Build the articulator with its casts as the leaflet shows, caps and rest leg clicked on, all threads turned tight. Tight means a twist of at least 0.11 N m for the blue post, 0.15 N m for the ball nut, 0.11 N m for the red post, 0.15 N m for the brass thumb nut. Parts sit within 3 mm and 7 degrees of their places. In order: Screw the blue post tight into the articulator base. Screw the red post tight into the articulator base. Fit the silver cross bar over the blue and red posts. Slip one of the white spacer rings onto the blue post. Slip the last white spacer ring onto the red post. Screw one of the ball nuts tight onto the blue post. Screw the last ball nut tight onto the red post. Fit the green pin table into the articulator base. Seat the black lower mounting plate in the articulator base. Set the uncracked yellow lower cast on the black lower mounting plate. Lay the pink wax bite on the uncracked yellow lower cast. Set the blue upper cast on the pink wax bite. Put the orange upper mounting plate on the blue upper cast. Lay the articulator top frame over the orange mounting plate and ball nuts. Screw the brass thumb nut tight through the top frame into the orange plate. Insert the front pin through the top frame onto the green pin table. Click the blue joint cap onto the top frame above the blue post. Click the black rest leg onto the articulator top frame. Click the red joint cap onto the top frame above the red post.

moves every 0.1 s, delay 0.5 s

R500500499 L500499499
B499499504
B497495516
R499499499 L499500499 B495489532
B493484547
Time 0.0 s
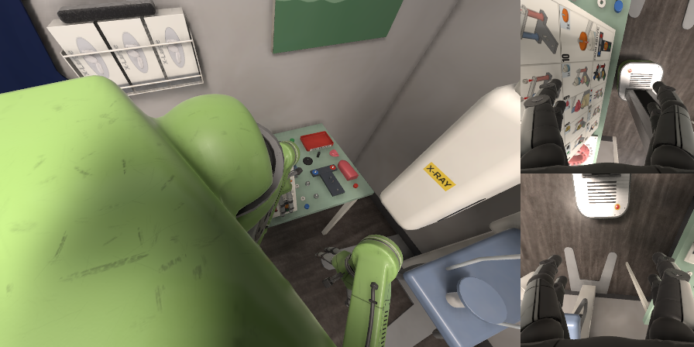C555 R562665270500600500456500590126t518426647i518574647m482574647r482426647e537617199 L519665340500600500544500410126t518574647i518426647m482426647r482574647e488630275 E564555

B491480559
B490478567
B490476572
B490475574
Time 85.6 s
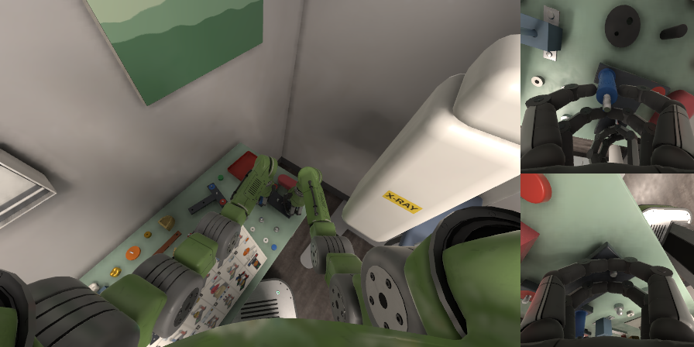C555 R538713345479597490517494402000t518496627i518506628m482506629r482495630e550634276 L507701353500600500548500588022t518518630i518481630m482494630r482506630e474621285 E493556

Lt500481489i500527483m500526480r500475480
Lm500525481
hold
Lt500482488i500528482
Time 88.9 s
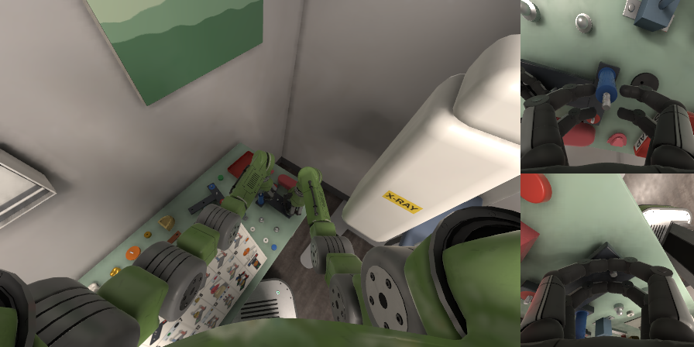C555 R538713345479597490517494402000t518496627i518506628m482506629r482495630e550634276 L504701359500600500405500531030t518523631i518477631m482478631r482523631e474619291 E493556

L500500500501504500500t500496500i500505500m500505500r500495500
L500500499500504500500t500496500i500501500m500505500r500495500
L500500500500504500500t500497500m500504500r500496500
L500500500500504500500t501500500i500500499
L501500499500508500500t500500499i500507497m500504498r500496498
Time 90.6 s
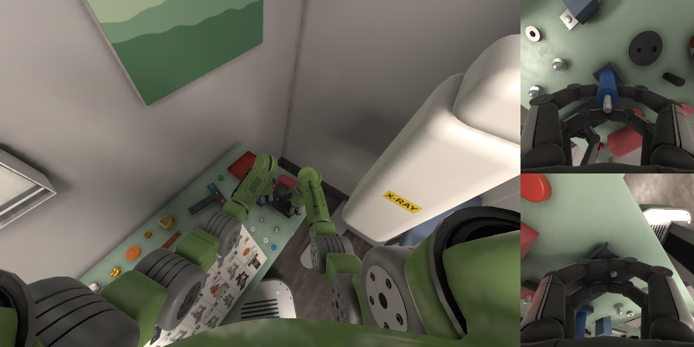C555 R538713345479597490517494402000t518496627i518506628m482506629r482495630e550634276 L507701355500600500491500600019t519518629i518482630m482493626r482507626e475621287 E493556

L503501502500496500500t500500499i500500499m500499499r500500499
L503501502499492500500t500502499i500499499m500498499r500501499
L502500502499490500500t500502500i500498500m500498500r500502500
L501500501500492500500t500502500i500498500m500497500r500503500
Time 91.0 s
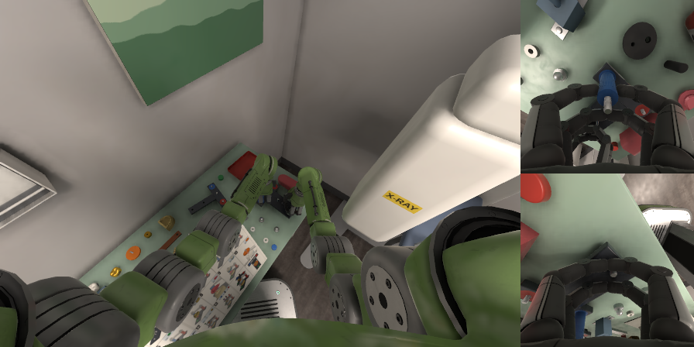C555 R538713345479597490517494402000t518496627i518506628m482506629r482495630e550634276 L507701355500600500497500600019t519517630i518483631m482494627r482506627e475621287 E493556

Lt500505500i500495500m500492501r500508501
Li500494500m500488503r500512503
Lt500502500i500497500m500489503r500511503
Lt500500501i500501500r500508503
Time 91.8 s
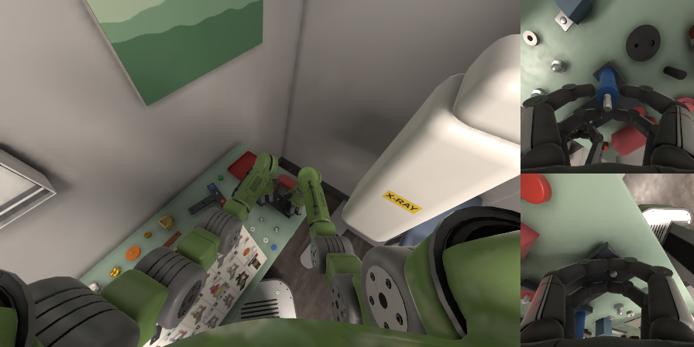C555 R538713345479597490517494402000t518496627i518506628m482506629r482495630e550634276 L508701356500600500484500599033t519524630i518475631m482482629r482518629e475620288 E493556

L500500500500502500500t500503500i500501500m500505500r500495500
L500500499500503500500i500500499m500505500r500495500
L500500499500503500500m500505500r500495500
L500500500500503500500m500505500r500495500
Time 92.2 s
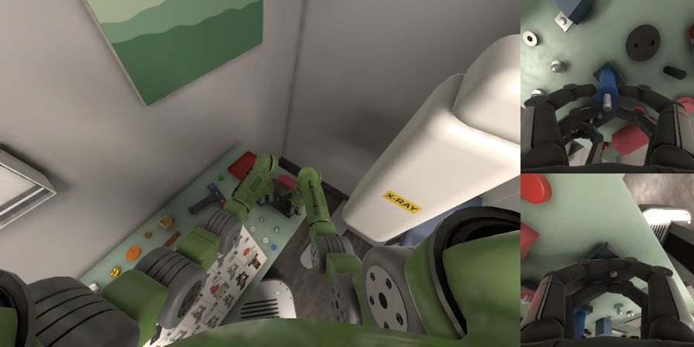C555 R538713345479597490517494402000t518496627i518506628m482506629r482495630e550634276 L508701356500600500486500599023t519518631i518479631m482481630r482518631e475620289 E493556

L500500500500503500500m500505500r500495500
L500500499500508500500m500505500r500495500
L500500497500517500500m500505500r500495500
L500500496500525500500m500505500r500496500
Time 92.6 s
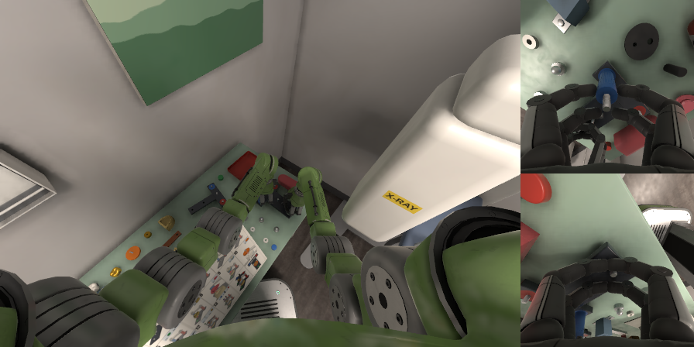C555 R538713345479597490517494402000t518496627i518506628m482506629r482495630e550634276 L508701356500600500489500599025t519520631i518479631m482486630r482513630e475620289 E493556

L500500496500528500500t500494498i500506498m500505497r500495497
L499500496500528500500t500486494i500516492m500514490r500486490
L498500496500527500500t500482490i500525486m500522482r500478482
L498499497500521500500t500483489i500525484m500523481r500477481
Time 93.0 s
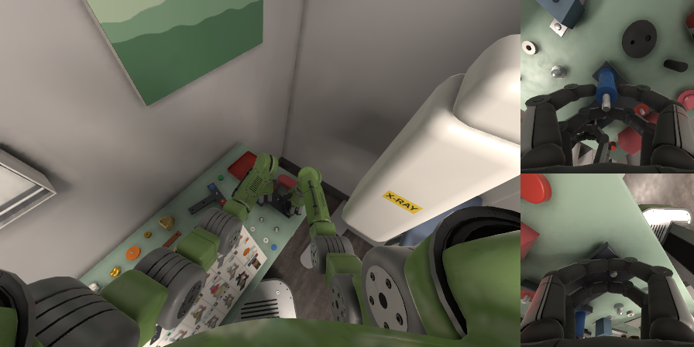C555 R538713345479597490517494402000t518496627i518506628m482506629r482495630e550634276 L508701355500600500503500600026t519521631i518479630m482492631r482507631e475620288 E493556

L499499498500511500500t499482489i500526484m500523482r500476481
Li500526484
hold
hold
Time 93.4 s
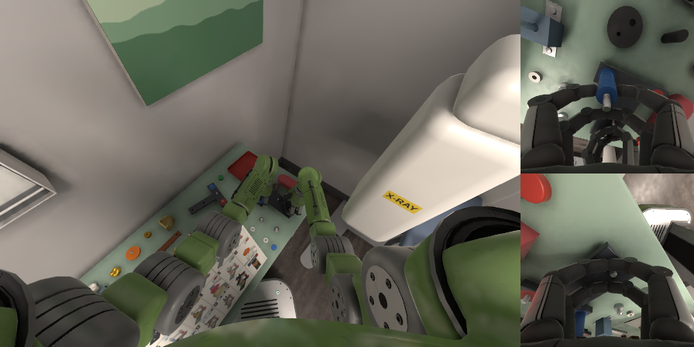C555 R538713345479597490517494402000t518496627i518506628m482506629r482495630e550634276 L507701354500600500542500591019t519516630i518481630m482495629r482505629e474621286 E493556

hold
L500500499500508500500
L499500498500515500500
L499500498500512500500
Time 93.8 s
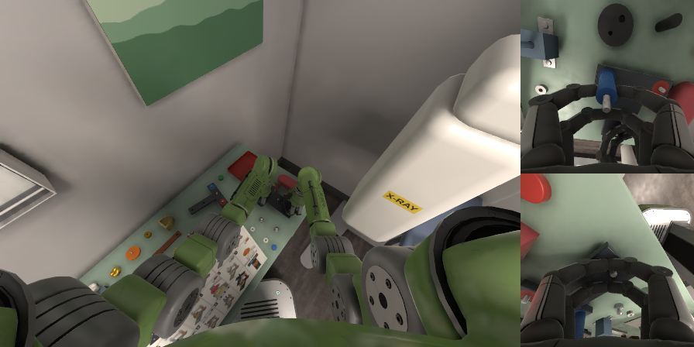C555 R538713344479597490517494402000t518496627i518506628m482506629r482495630e550634276 L507701353500600500550500587019t517516630i518481630m482495629r482505629e474621285 E493556

hold
hold
hold
hold
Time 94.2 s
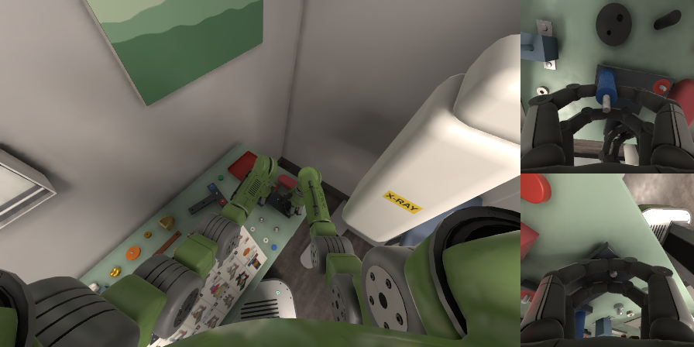C555 R538713344479597490517494402000t518496627i518506628m482506629r482495630e550634276 L507701353500600500558500581019t517516630i518481630m482495629r482505629e474621285 E493556

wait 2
L499500499500508500500
L499500498500516500500
L498500498500519500500e499497499
L498500498500519500500i499526483
L498500498500519500500i499526483
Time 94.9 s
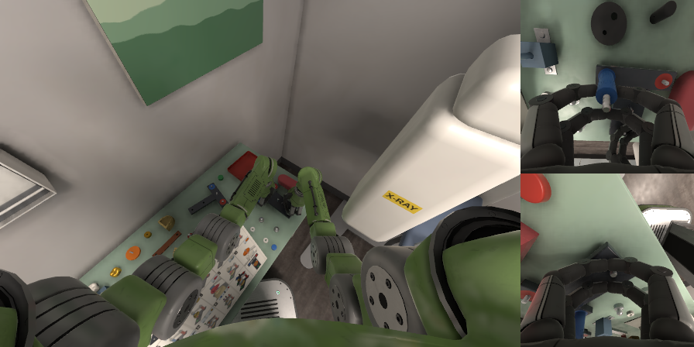C555 R538713345479597490517494402000t518496627i518506628m482506629r482495630e550634276 L507701353500600500561500579019t517516630i518481630m482495629r482505629e474621285 E493556

L498500497500518500500i499526483
L499500498500512501500i498526483
Li498526483
Li498526483
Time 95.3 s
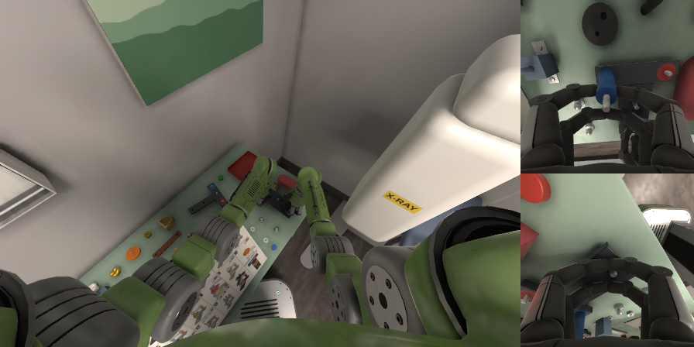C555 R538713345479597490517494402000t518496627i518506628m482506629r482495630e550634276 L506701352500600500578500563019t517516630i518481630m482495629r482505629e473621285 E493556

Li498526483
Li498526483
Li498526483
Li498526483
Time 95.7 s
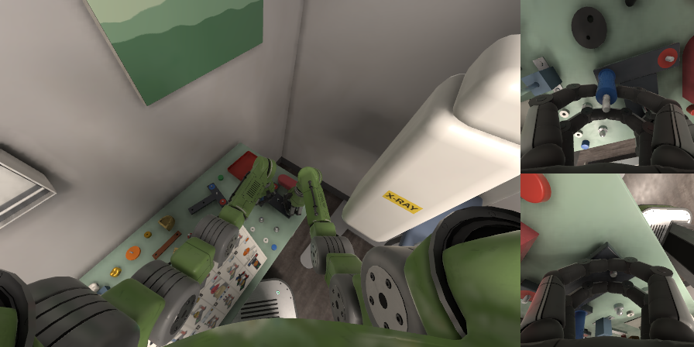C555 R538713345479597490517494402000t518496627i518506628m482506629r482495630e550634276 L505701352499600500587501549019t517516630i518481630m482495629r482505629e473621284 E493556

Lt502482488i498526483
Li498526483
Li498526483
L499500500500502500500t499482489i498526484
L498500500500508500500i498526484
L498500500500513500500t498482489i498526483
L498500500500511500500i498526483
Li498527483
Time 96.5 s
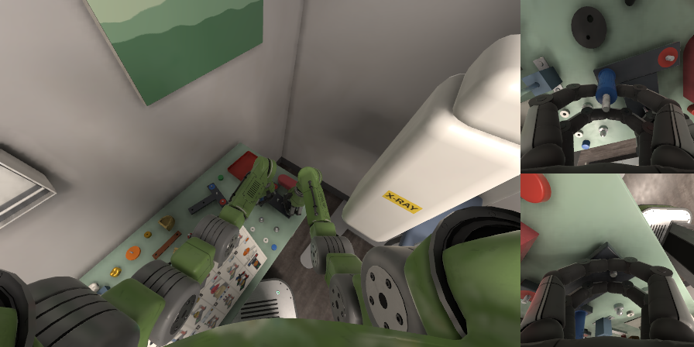C555 R537713345479597490517494402000t518496627i518506628m482506629r482495630e550634276 L505701351499600500587501549019t520516630i518481630m482495629r482505629e473621284 E493556

Lt499482487i498527483
Li498527483
Li498527483
Lt501482487i498527483
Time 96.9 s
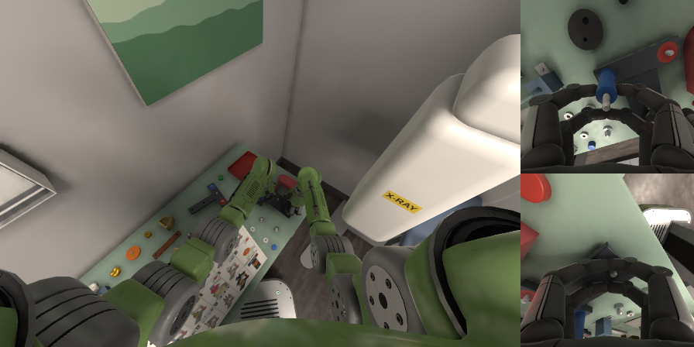C555 R537713345479597490517494402000t518496627i518506628m482506629r482495630e550634276 L505701352500600500593500538019t519516631i518481630m482495629r482505629e473621284 E493556

Li498527483
Li498527483
Li498527483
Li498527483
R500500500500500500500 Li498527483
L500500500i498527483
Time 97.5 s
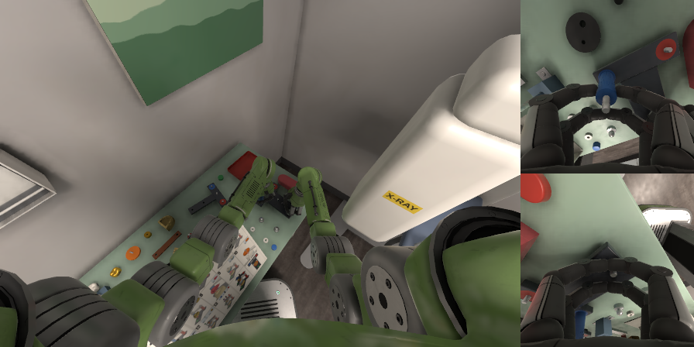C555 R538713345479597490517494402000t518496627i518506628m482506629r482495630e550634276 L505701351500600500593500536019t519516631i518481630m482495629r482505629e473621284 E493556

Li498527483
Li498527483
Li498527483
R499499499500500500500 L500498499i498527483
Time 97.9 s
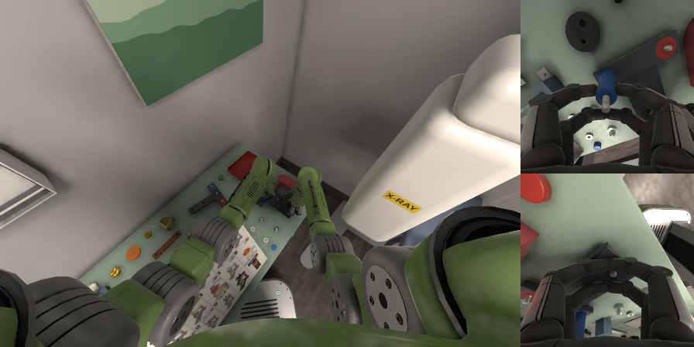C555 R538713345480597490517494402000t518495628i518506629m482506629r482495630e549634276 L505701351499600500594501535019t520516630i518481630m482495629r482505629e473621284 E493556

Lr500477481
Rt500505497r500511493 Lm500522482
Ri500489493m500490493r500510493 Lr500478481
R500500498i500490493 Lm500521482r500479481
R500503497t500502497i500493494m500493495r500507494 Lt499489494i500516492m500511491r500488491
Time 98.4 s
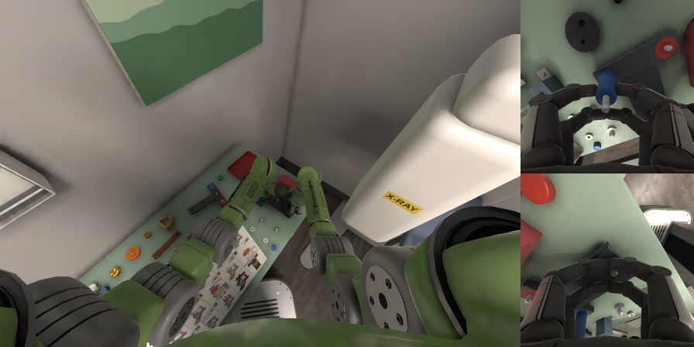C556 R538712345479597491517494402000t518495629i518506629m482506629r482495630e549634275 L505701351499600500594501535019t520516630i518481630m482495629r482505629e473621283 E493556

R499508494498500502500t500492500i500504498m500504498r500496498 L500499499t500499500i500502500m500499500r500501500
R499511492t500481503i500518501m500518501r500482501 Lt500501500i500499500m500496500r500504500
R499510493498500502500t500477504i500524503m500523502r500477502 L500500499t500502500m500495501r500505501
Rt500476507i500525505 Lt500502499i500499499m500495500r500505500
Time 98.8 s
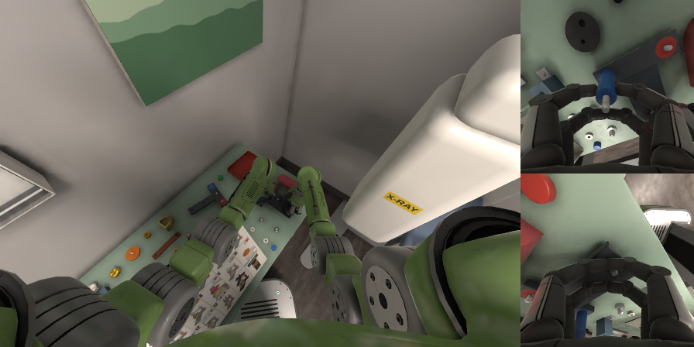C556 R537712344480597491517494402000t518495629i518506630m482506629r482495629e549633275 L505701350500600500594501535019t520516630i518481630m482495629r482505629e473621282 E493556

Rt500478508i500521505m500509501r500490501 L500501500t500502499i500498499
R499509497498500501500t500481509i500516505r500497500 L500498501t500508500i500492500m500489501r500511501
Rt500482510i500505502 L500493501t499510500i500489500m500484501r500517501
R500505498t500483511i500496500r500501500 L500484501t499506500i500493500m500487501r500514501
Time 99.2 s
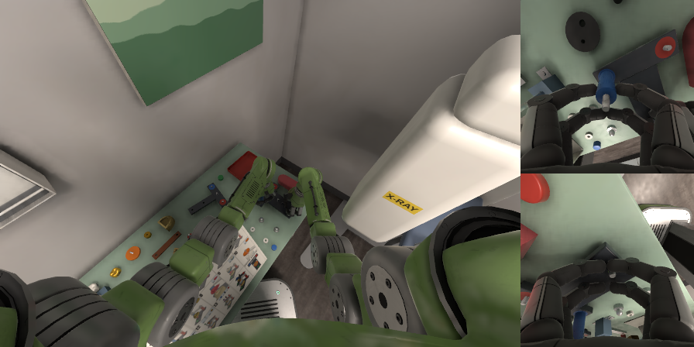C555 R538713344478597490517494402012t518486624i518515626m482519629r482481630e550634276 L505700351500600500593500536022t520518631i518479631m482491629r482508629e473621283 E493556

R499501498t500485511i500493499m500499500 L500473500t499501499i500498500
R498493498t500488509i500494499 L494465502500495500500t499498500i500502500
R494481499497501501500t500491507 L481465503500486500500i500504500
R484469502498504499500t500496504i500497500m500499500r500501500 L468470503499476500500
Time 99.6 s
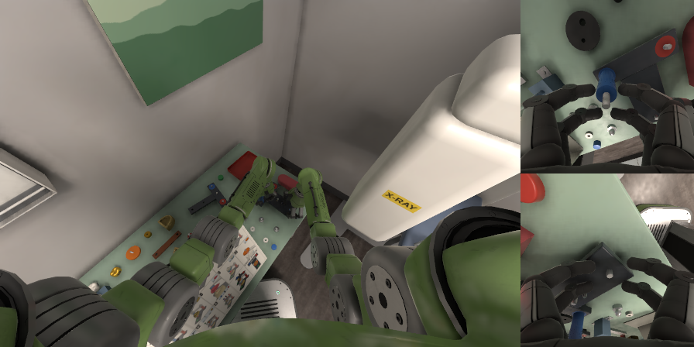C555 R538713344478597491517494402042t518477624i518535631m482528630r482472631e550634276 L505699352500600500593500536036t520525631i518473630m482481630r482518630e473621284 E493556

R468463504499511496500t500506499i500498500 L458478502499468500500
R455463504499516494500t500509497 L452485502500463500500m500501500r500499500
R450465505499519493500t500508496 L451488501500462500500
R448467508499519494500 L452488501500462500500
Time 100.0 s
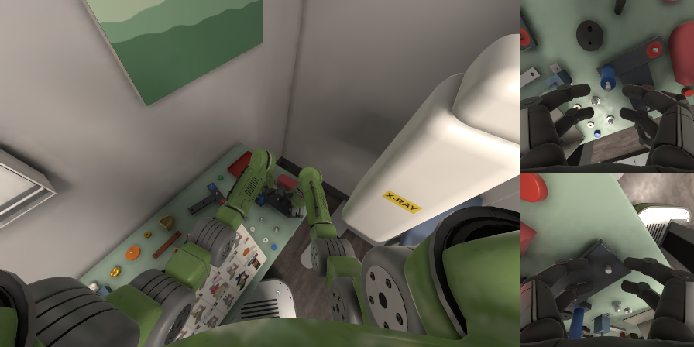C556 R536709343478597489516493402047t518465634i518528631m482527630r482473631e549633273 L501686351500600501590500544038t518526631i518472630m482474630r482527631e470619280 E493556

R447472509499519494500 L453488500500462501500
R445477509500520494500 L453488498499462501500
R443484509501520494500 L453488496499462500500
R441490508501520495500 L454488492500462500500
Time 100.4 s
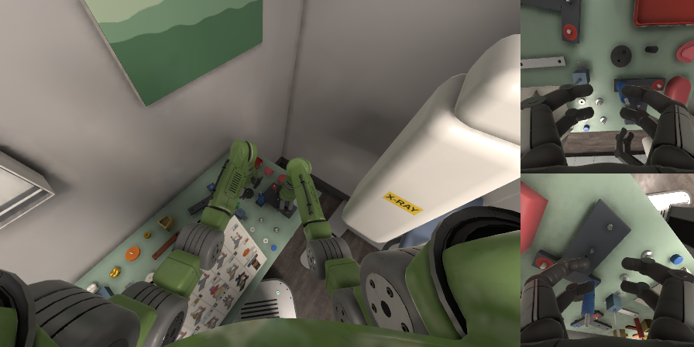C556 R521694345484598493495492400038t518472632i518526631m482527630r482473631e545629274 L483679353500600500558500582035t518525631i518474630m482474630r482526631e462620278 E493556

R441492508502519495500 L454487489500462501500
R446497507502518496500 L455487487499463501500
R455506506502516497500 L456487485499463500500
R468512505502512498500 L457488482500462500500
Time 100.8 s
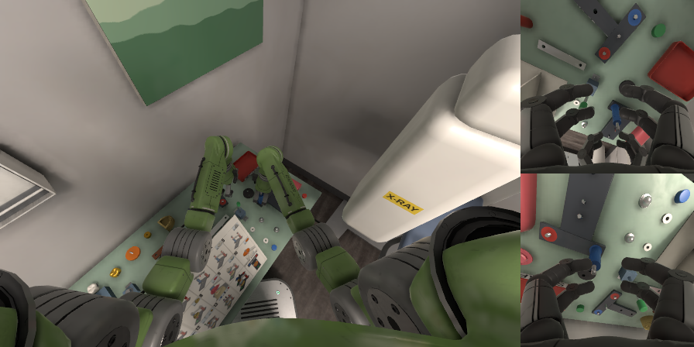C556 R498685349492600496467494406037t518474631i518526631m482527630r482473631e534623281 L464674352501600500506500600035t518525631i518474630m482474630r482526631e455621276 E493556

R481510503502508498500 L458488481500462501500
R491506501 L460489479499463501500
R497502500501502500500 L461490478499463501500
L463493478499465500500
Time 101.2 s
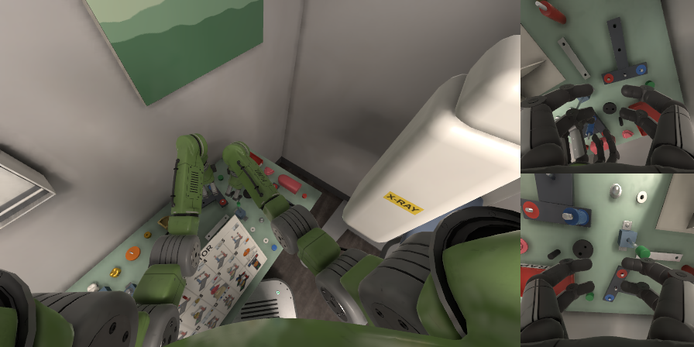C556 R476684353498600499444498417037t518474631i518526631m482527630r482473631e521616290 L445669348501600500453500588035t518525631i518474630m482474630r482526631e449622272 E493556

L468496481499470500500
L476499485499477501500
L485500490500485501500
R502500499 L492500494500492501500
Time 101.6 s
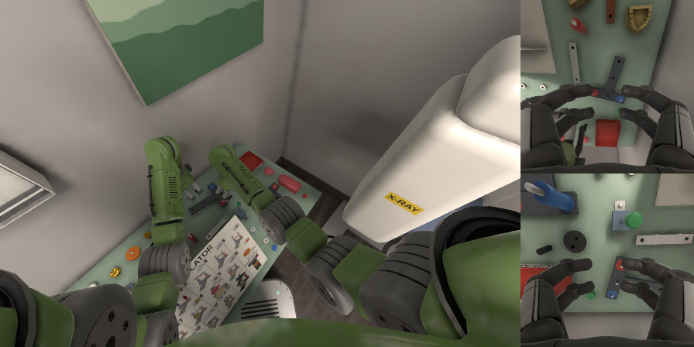C556 R470687354501600501437501422037t518474631i518526631m482527630r482473631e516614292 L427664339500600501413500550035t518525631i518474630m482474630r482526631e445623266 E493556

L497500497
hold
hold
L502499499500500500500
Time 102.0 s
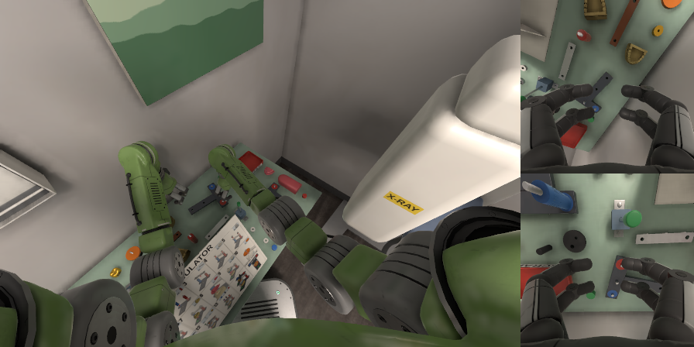C556 R470687354501600501437501422037t518474631i518526631m482527630r482473631e516614293 L416663333500600500401500517035t518525631i518474630m482474630r482526631e442624264 E493556

hold
hold
R502499499
hold
L501499499
